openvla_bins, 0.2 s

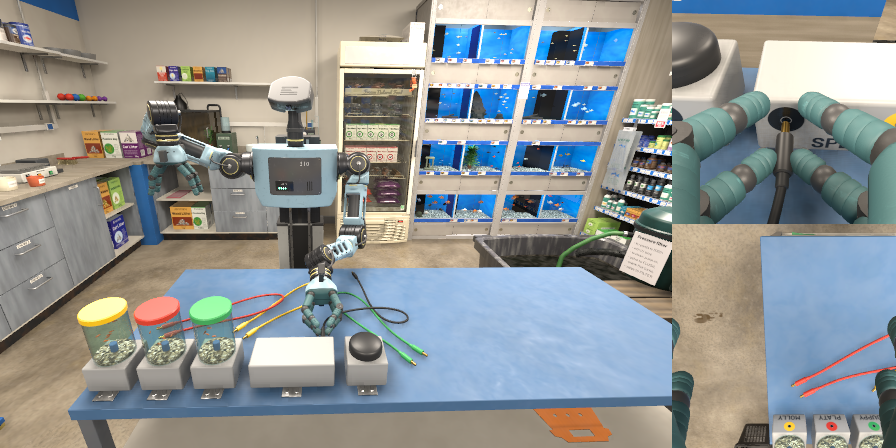R -487 -105 953, -1 93 35, 100 -1 5, 112, tips 19 -66 131, 19 66 131, -19 66 131, -19 -66 131. L -31 243 741, 7 64 -77, -100 2 -8, 15, tips 19 15 131, 19 -16 131, -19 -11 129, -19 11 128. Base. Camera 1411, 1 -94 -35

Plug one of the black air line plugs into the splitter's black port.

128 128 128 128 128 128 255 128 128 128 128 128 128 128 128 128 128 128 128 128 129 125 128 128 128 33 128 128 128 128 128 128 128 128 128 128 128 128 128 128 128
